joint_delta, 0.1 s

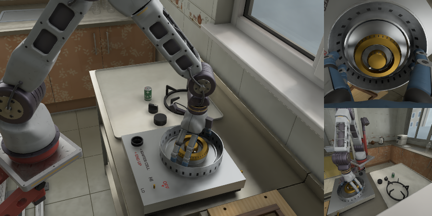R joints 50 31 110 0 39 -60, 624 -399 101, -1 1 -100, 99 16 -1, 126, tips 19 -91 135, 18 87 140, -18 87 141, -18 -88 140. Torso joints 378. Base. Camera 11 -777 775, 62 52 -59, 65 -76 3

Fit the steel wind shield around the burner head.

R501499504503493496500t500506504i500491503m500492503r500510503 B500500500
